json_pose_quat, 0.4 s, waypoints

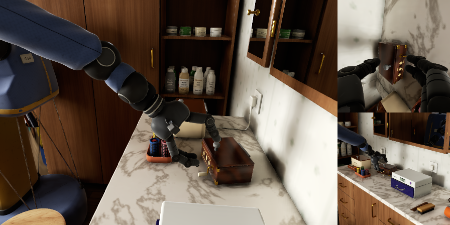R 953 -513 928, 71 15 -69, -67 -15 -73, 66, tips 0 -47 177, 15 42 178, -15 42 179. Camera 891 -1084 1263, -6 93 -37, 100 8 2
{"arm": {"position": [0.953, -0.513, 0.928], "rotation": [0.306, -0.715, 0.575, -0.252], "gripper": 0.066, "thumb": [0.000, -0.047, 0.177], "index": [0.015, 0.042, 0.178], "middle": [-0.015, 0.042, 0.179]}}

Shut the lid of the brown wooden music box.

{"arm": {"position": [0.903, -0.524, 0.985], "rotation": [0.335, -0.705, 0.565, -0.269], "gripper": 0.073, "thumb": [0.000, -0.048, 0.177], "index": [0.015, 0.047, 0.178], "middle": [-0.015, 0.047, 0.178]}}
